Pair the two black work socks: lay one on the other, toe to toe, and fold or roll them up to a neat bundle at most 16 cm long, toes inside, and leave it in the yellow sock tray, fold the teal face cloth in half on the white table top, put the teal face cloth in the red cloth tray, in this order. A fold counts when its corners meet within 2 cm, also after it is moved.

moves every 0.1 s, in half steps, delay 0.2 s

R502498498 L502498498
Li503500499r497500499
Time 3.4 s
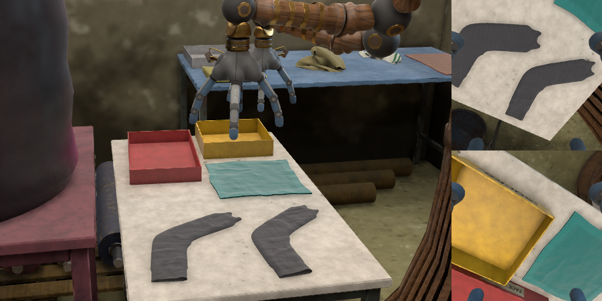C521 R531650789500600500492500400195t500390679i609500679m500609679r391500679e616586729 L506622642500600500508500600195t500610679i610500679m500390679r390500679e606559670

Li513500495r487500495
Li523500489r477500489
Li529500483r471500483
Li523500484r477500484
Li514500489r486500489
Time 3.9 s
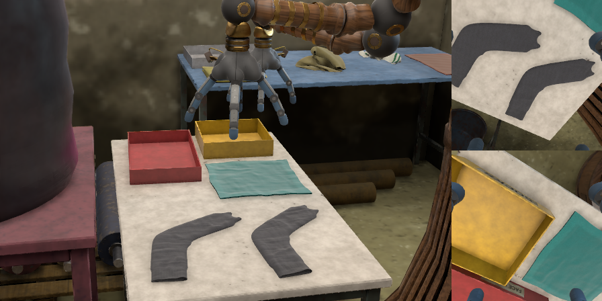C521 R531650789500600500492500400195t500390679i609500679m500609679r391500679e616586729 L506622642500600500508500600195t500610679i631500669m500390679r369500669e606559670

Li507500494r493500494
hold
hold
Ri503500499r497500499
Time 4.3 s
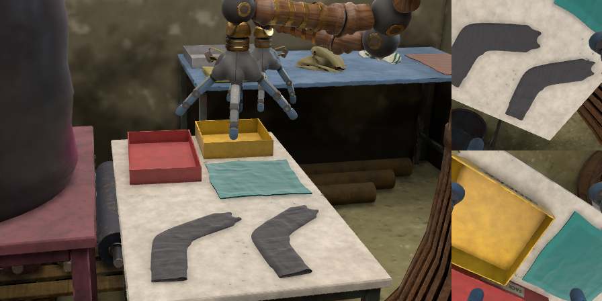C521 R531650789500600500492500400195t500390679i609500679m500609679r391500679e616586729 L506622642500600500508500600195t500610679i646500658m500390679r354500658e606559670

Ri513500494r487500494
Ri523500489r477500489
Ri526500486r474500486
Ri522500486r478500486
Ri515500488r485500488
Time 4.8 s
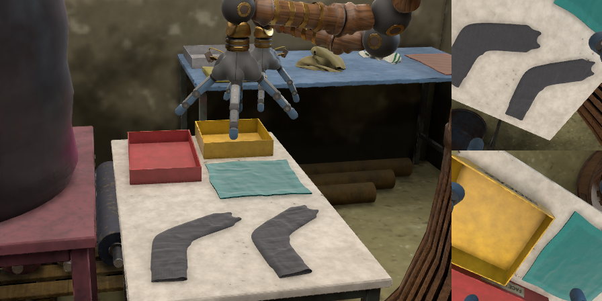C521 R531650789500600500492500400195t500390679i630500670m500609679r370500670e616586729 L506622642500600500508500600195t500610679i646500658m500390679r354500658e606559670

Ri509500492r491500492
hold
Rt500501500 Lt500499500m500501500
R502498498500502500500t500506500m500494500 L504500498500514500500t500494500m500506500
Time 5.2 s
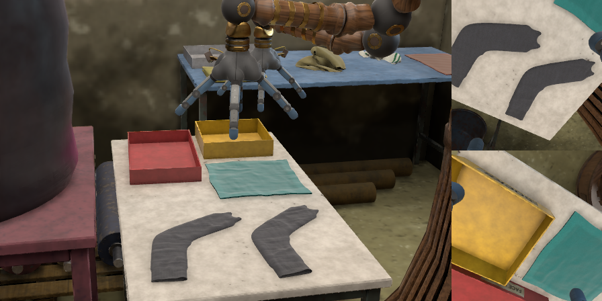C521 R531650789500600500492500400195t500390679i645500658m500609679r355500658e616586729 L506622642500600500508500600195t500610679i646500658m500390679r354500658e606559670

R502498498500506500500t500511500m500489500 L504500498500538500500t500488500m500512500
R502496498500512500500t500511500m500489500 L502498496500562500500t500489500m500512500
R502496498500516500500t500509500m500489500 L502498496502584500500t500491500m500511500
R502498498500516500500t500506500m500489500 L502500496502594500500t500494500m500511500
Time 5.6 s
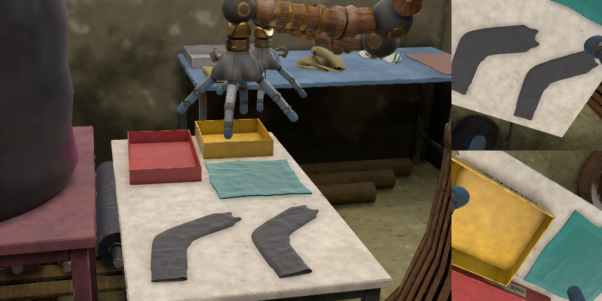C521 R531650789500600500486500401176t500402679i645500658m500598679r355500658e616586729 L506622642500600499542501591175t500598679i646500658m500403679r354500658e607563666

R502498496500516500500t500505500m500489500 L502500498502596500500t500495500m500511500
R502498498502516500500t500505500m500489500 L502500498502598500500t500495500m500511500
R504498498502516500500t500507500m500489500 L502500498502598500500t500493500m500511500e496530444
R504498498500518502500t500508500m500489500 L502500498502596500500t500492500m500511500
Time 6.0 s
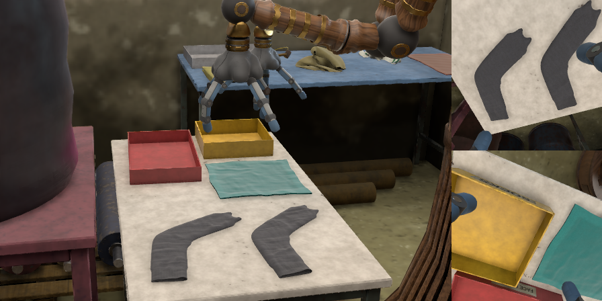C521 R531650789500600500475500403159t500408679i645500658m500587679r355500658e616586729 L506622642500600499589500545158t500591679i646500658m500414679r354500658e607573651

R502498498500518502500t500508500m500489500 L504498498502596500500t500492500m500512500
R502498498500516500500t500508500m500489500 L504498496500596500500t500492500m500512500e493518452
R502496498500516500500t500508500m500489500 L502500496500596502500t500492500m500512500
R500498498500516500500t500508500m500488500 L502500498502596500500t500492500m500512500
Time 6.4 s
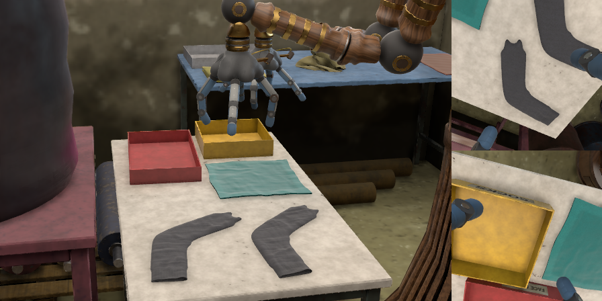C521 R531650789500600500462500408136t500418679i645500658m500573679r355500658e617586729 L506622642500600499596500472134t500582679i646500658m500428679r354500658e607578639

R502498498500516500500t500508500m500488500 L502500498502596500500t500492500m500512500e489510471
R502498498500516500500t500508500m500488500 L502498498502584500500t500492500m500512500
R502498498500512500500t500510500m500487500 L502498498500564500500t500490500m500512500
R502498500500506500500t500511500m500487500 L502498498500538500500t500489500m500513500
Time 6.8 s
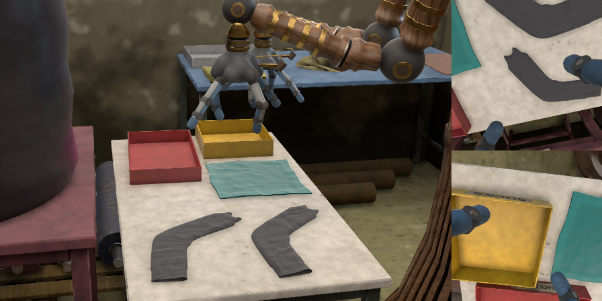C521 R531650789500600500450500413112t500428679i645500658m500560679r355500658e616586729 L506623642500600500554500416110t500572679i646500658m500442679r354500658e605581631

Rt500512500m500487500 Lt500488500m500513500
Rt500512500m500489500 Lt500488500m500506500
Rt500513500m500494500 Lt500487500m500506500
Rt500513499m500496499 Lt500487500m500504500
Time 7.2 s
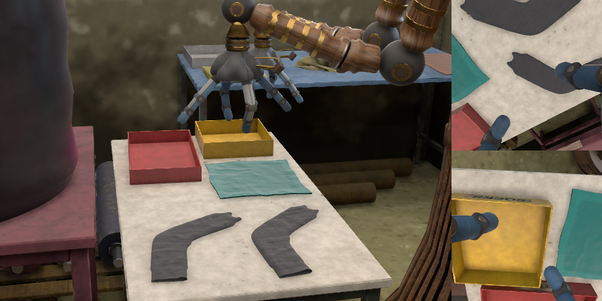C521 R531650789500600500448500415083t500442679i645500658m500545679r355500658e616586729 L506622642500600500538500408082t500558679i646500658m500455679r354500658e605582629

Rt500513500 Lt500487500
R504496496t500504498i499500501m500491497r501500501 Lt500492497i498500502m500514495r502500502
R503494494t500512495i497500503m500478491r503500503 L504498496t500498500i501500500m500501500r499500500
Rt500501500i501500500m500500501r499500500 Lt500499500
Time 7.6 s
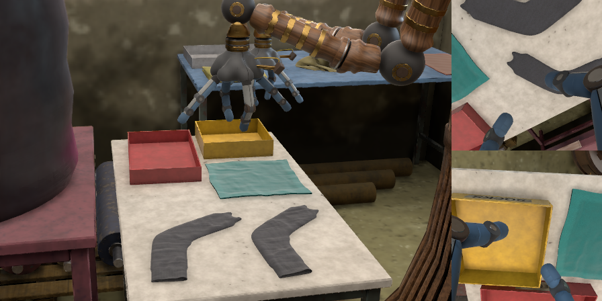C521 R531650789500600500448500414061t500457678i645500658m500538678r355500658e616586729 L506622642500600500539500408057t500541678i645500658m500464677r355500658e605582629

Rt500510498i497500503m500492497r503500503 L504498496m500494502
Rt500495503i502500499m500513505r498500499
Rt500498502
R502500498 L504502498
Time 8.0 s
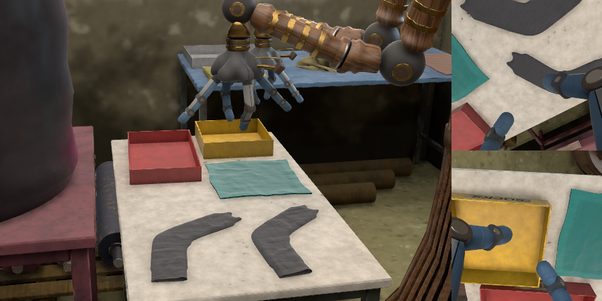C521 R531649789500600500448500414048t500464677i644500659m500531676r356500659e616586729 L506622642500600500539500408062t500541679i646500658m500460679r354500658e605582629

R502510498m500504501e496510500 L504510498e499508506
R504522498e496526500 L502524498e499524506
R504530498i502500498r498500498e496534502 L502532498e496534504
R502526498e496530502 L502528498e496528504
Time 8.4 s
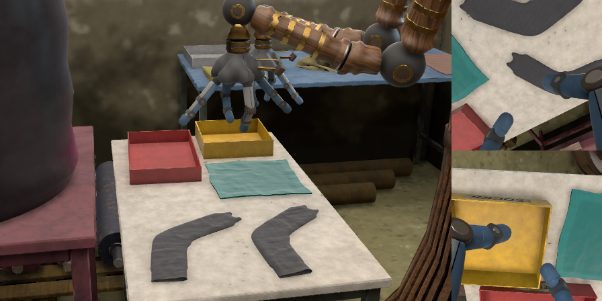C521 R532652789500600500448500414062t500459679i644500659m500541679r355500659e616589728 L506625642500600500539500408062t500541679i645500658m500460679r355500658e605584629

R500514498e496516502 L502514498e496514504
Re496504500 Le496502504
hold
hold
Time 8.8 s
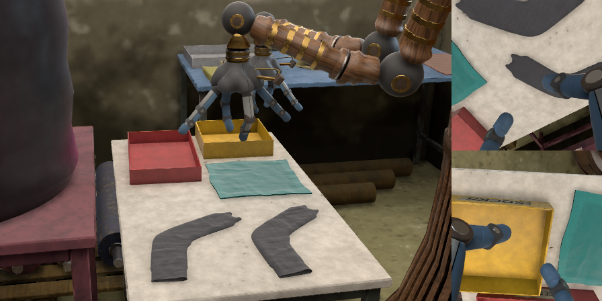C521 R531656789500600500448500414062t500459679i644500659m500541679r356500659e616593729 L506629642500600500539500408062t500541679i645500658m500460679r355500658e605589629

hold
R502498500
B505497506
B514491519
B526485533
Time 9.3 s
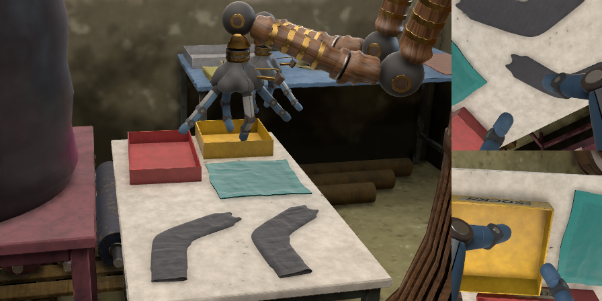C521 R530656789500600500449500414062t500459679i644500659m500541679r356500659e615593729 L506629642500600500539500408062t500541679i645500658m500460679r355500658e605588630

L494502500500502500500 B535480544
B540477551
B541476552
B539478548
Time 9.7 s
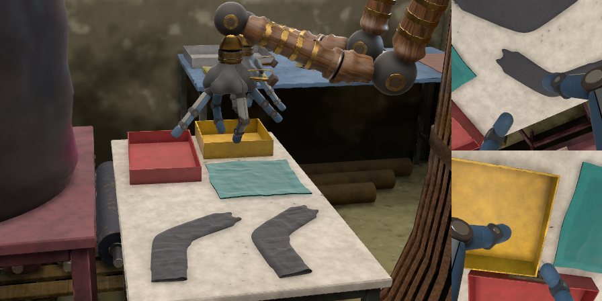C521 R506656782500600500458500409062t500459679i644500659m500541679r356500659e592593733 L497629633500600500548500412062t500541679i645500658m500460679r355500658e595588633

B531482540
B521488528
L513496496 B509495514
hold
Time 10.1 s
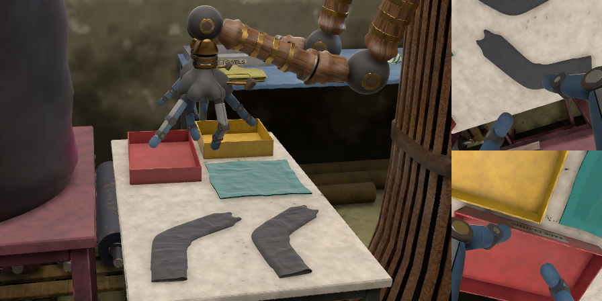C521 R472657771501600500472500404062t500459679i644500659m500541679r356500659e571593733 L484630622500600500560499420062t500541679i645500658m500460679r355500658e585589634

hold
hold
hold
hold
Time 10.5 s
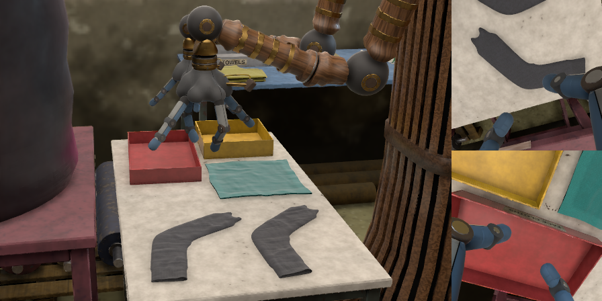C521 R473656769500600500472500404062t500459679i644500659m500541679r356500659e570593733 L487629621500600500561500421062t500541679i645500658m500460679r355500658e585589634

hold
hold
hold
hold
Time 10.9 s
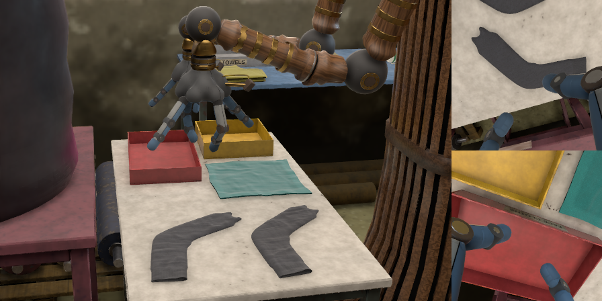C521 R471657770501600500472500404062t500459679i644500659m500541679r356500659e569593733 L485629621500600500561500421062t500541679i645500658m500460679r355500658e585589634

R506500485500502500500 L503504494500502500500
R505504466500506500500 L496514489500506500500
R509510443500510500500 L491526482500508500500
R515514421500512500500 L490534476500512500500
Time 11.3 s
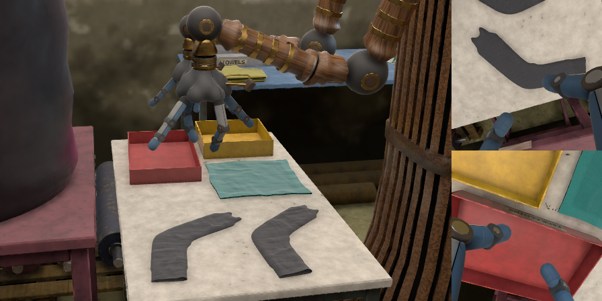C521 R473657766500600500470500405062t500459679i644500659m500541679r356500659e571593733 L485631620500600500559499419062t500541679i645500658m500460679r355500658e584589634

R519518406500514500500 L490538472500514500500
R520516400500514500500 L490540472502514502500
R520518400500514500500 L488542472502516502500
R520518402500516502500 L488542472500516502500
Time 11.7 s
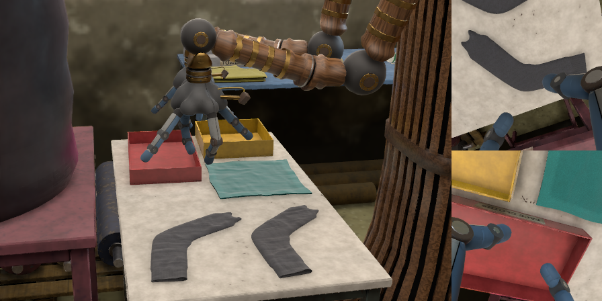C521 R475660750500600500461500408062t500459679i644500659m500541679r356500659e579594730 L482638615501600500552499415062t500541679i645500658m500460679r355500658e583589632

R518518402498516502500 L488542472500516502500
R518518400498516500500 L488542472500514502500
R518518400498516500500 L486542471500514502500
R520518402498514500500 L486542471500516502500e480492501
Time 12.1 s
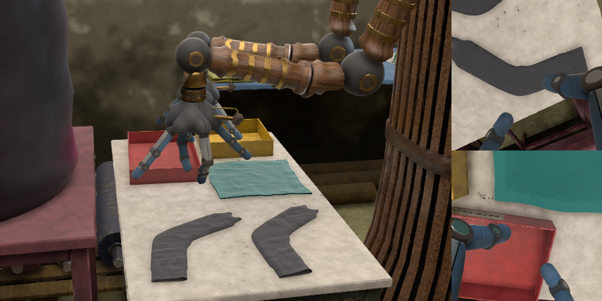C521 R479665728500600501450500413062t500459679i644500659m500541679r356500659e584595729 L479648609500600500541500409062t500541679i645500658m500460679r355500658e580588630

R520518402498514500500 L488540472500516502500
R520518402500516500500 L488540472500514502500
R520518402500516502500 L489542470500514502500
R518518400498514502500 L488542472500516502500
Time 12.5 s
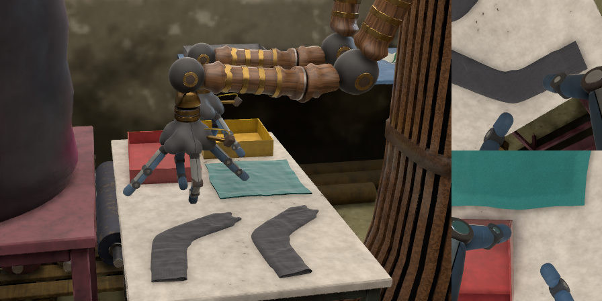C521 R483669706500600501440501420062t500459679i644500659m500541679r356500659e585595727 L476658603500600500530500404062t500541679i645500658m500460679r355500658e576587629

R518518400498514500500 L486540473500516502500
R518516402498516500500 L486540473498514502500
R517516404498516500500 L488542472498514500500
R519518404498514500500 L488542474500514500500
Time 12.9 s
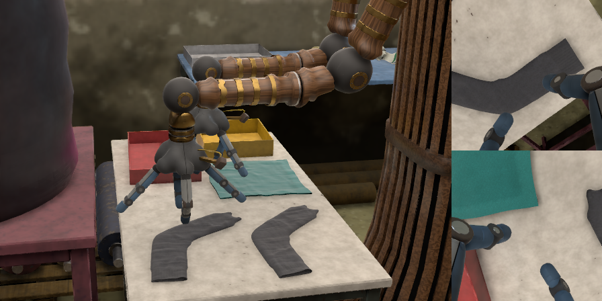C521 R486673684500600501431501428062t500459679i644500659m500541679r356500659e581594724 L472667597500600501518501402062t500541679i645500658m500460679r355500658e571585626

R517518407498512502500 L488538474500512502500
R518520416498512502500 L492536474500510502500
R514522425 L491530480500508502500
R512524435498502500500 L492528485
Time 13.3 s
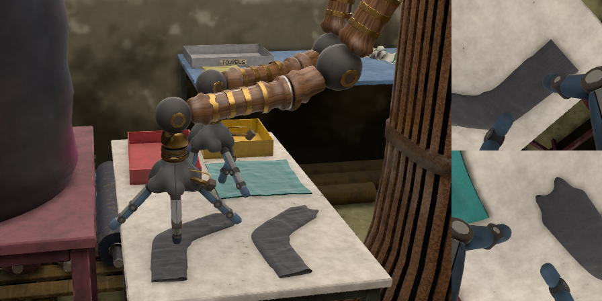C521 R490679660500600501422500437062t500459679i644500659m500541679r356500659e576593719 L469678590501600501507501400062t500541679i645500658m500460679r355500658e565583623

R511524445 L494526485
R510522453 L494522487
R509516467 L497514491
R505508479 L499508496
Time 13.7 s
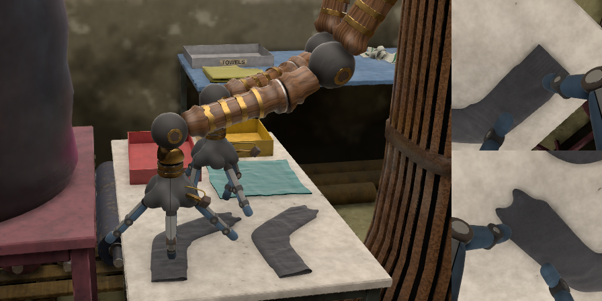C521 R492684648500600501422500438062t500459679i644500659m500541679r356500659e570592714 L467684587500600501505501400062t500541679i645500658m500460679r355500658e560581621

L500502498
hold
R502498502
hold
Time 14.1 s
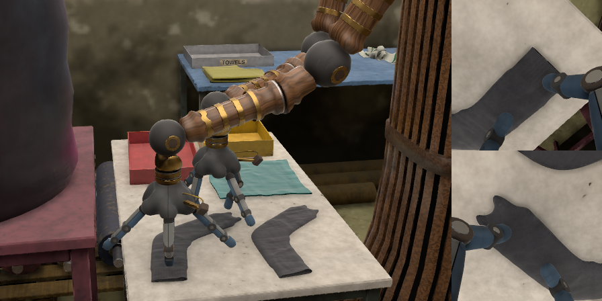C521 R493686644500600500422500438062t500459679i644500659m500541679r356500659e569591713 L466686586500600501505501400062t500541679i645500658m500460679r355500658e559580620

hold
hold
R502500502 L501498504
R499500504
hold
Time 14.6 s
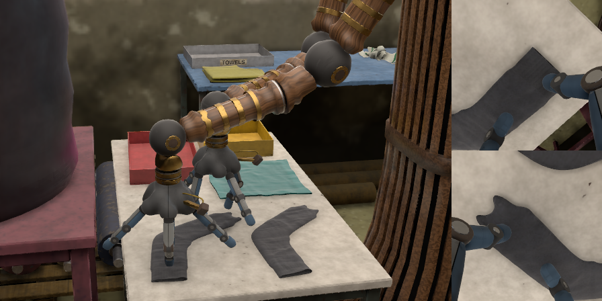C521 R493686644500600500422500438062t500459679i644500659m500541679r356500659e569592713 L466686586500600500505500400062t500541679i645500658m500460679r355500658e559580620

L502496502
hold
hold
R502502500 L502502500e487494504
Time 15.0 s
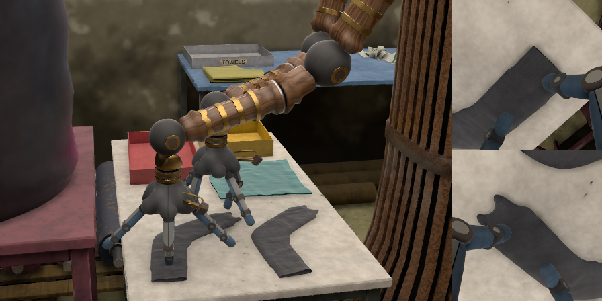C521 R493686645500600500422500438062t500459679i644500659m500541679r356500659e569591713 L466686586500600500505500400062t500541679i645500658m500460679r355500658e559580620

R502508502 L502508502
R499516504 L499516504
R499522504500502500500 L497522504
R497526504 L497524506500502500500
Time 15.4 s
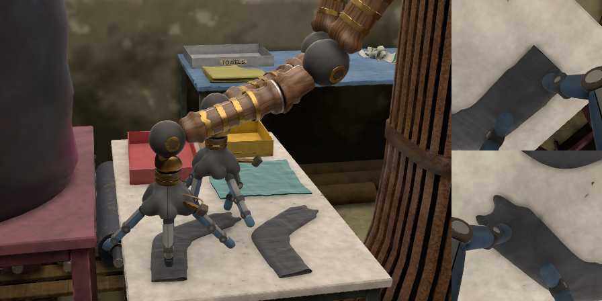C521 R493688645500600500422500438062t500459679i644500659m500541679r356500659e568592713 L466688586500600500505500400062t500541679i645500658m500460679r355500658e557579620

R497526504 L497524506
R499522504 L500522502
R501518504 L502518502
R502514502 L504514503
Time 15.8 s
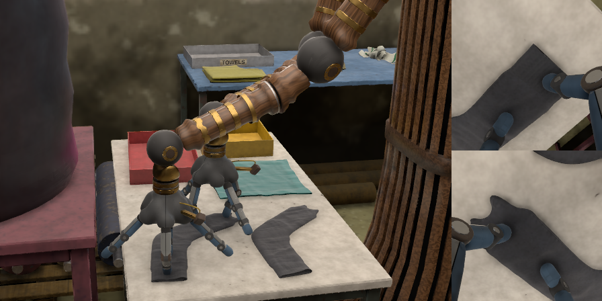C521 R492694645500600500421500439062t500459679i644500659m500541679r356500659e566591712 L465694587500600501504501400062t500541679i645500658m500460679r355500658e554577618

R504514503 L504514503
R504516503 L504516503
R502518502 L504516501
L504516501t500496499i499500501m499506499r501500501
